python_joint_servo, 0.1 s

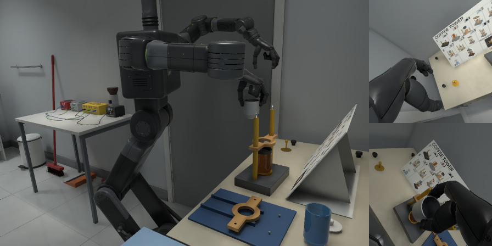R joints 85 25 -87 125 49 -96 92, 387 -17 299, 1 0 -100, 100 8 1, 52, tips 14 14 124, 24 81 125, 7 81 125, -10 42 56, -22 42 51. L joints -29 118 36 115 97 -49 28, 449 288 417, 0 0 -100, -95 30 0, 70, tips 15 -4 124, 24 -89 126, 6 -90 126, -10 -40 66, -22 -39 59. Torso joints 374. Base. Camera 370 -1037 503, -23 94 -27, 97 23 -5
right.servo_j([1.479, 0.437, -1.521, 2.188, 0.851, -1.670, 1.611])
right.gripper.move(0.052)
right.move_thumb(0.014, 0.014, 0.124)
right.move_index(0.024, 0.081, 0.125)
right.move_middle(0.007, 0.081, 0.125)
right.move_ring(-0.010, 0.042, 0.056)
right.move_little(-0.022, 0.042, 0.051)
left.servo_j([-0.515, 2.061, 0.635, 2.000, 1.687, -0.858, 0.497])
left.gripper.move(0.070)
left.move_thumb(0.015, -0.004, 0.124)
left.move_index(0.024, -0.089, 0.126)
left.move_middle(0.006, -0.090, 0.126)
left.move_ring(-0.010, -0.040, 0.066)
left.move_little(-0.022, -0.039, 0.059)
torso.move(0.374)
base.move(0.000, 0.000, 0.000)

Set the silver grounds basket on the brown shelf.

right.servo_j([1.443, 0.580, -1.512, 2.142, 0.825, -1.550, 1.466])
right.gripper.move(0.037)
right.move_thumb(0.016, 0.028, 0.123)
right.move_index(0.023, 0.074, 0.125)
right.move_middle(0.007, 0.073, 0.123)
right.move_ring(-0.010, 0.043, 0.056)
left.servo_j([-0.514, 2.058, 0.634, 1.999, 1.686, -0.858, 0.494])
left.gripper.move(0.071)
left.move_ring(-0.010, -0.040, 0.065)
left.move_little(-0.021, -0.039, 0.059)
